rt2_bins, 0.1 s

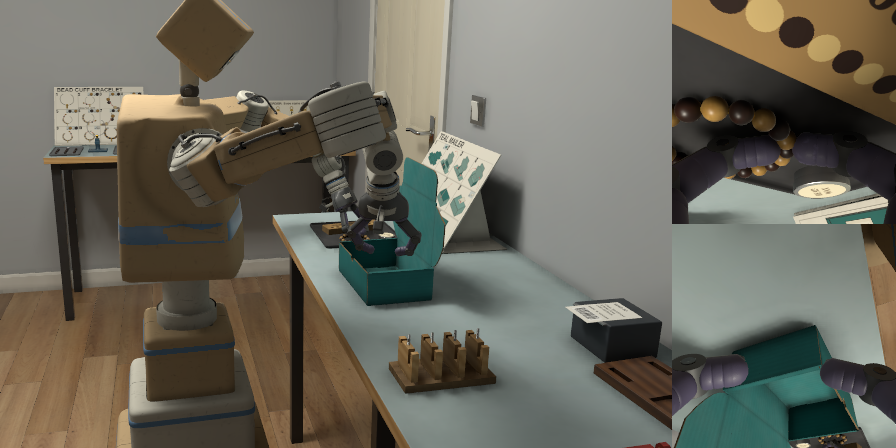R 374 -207 159, 17 33 -93, -89 46 0, 40, tips 0 -28 130, 0 28 131. L 512 387 5, 35 -37 -86, 73 69 0, 6, tips 0 13 129, 0 -10 129. Base. Camera -59 -1432 589, 25 93 -27, 97 -26 2

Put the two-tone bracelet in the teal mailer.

0 128 128 128 128 128 128 174 128 128 128 128 128 128 128 128 130 128 128 128 255 128 128 128 128 128 128 128 128 128
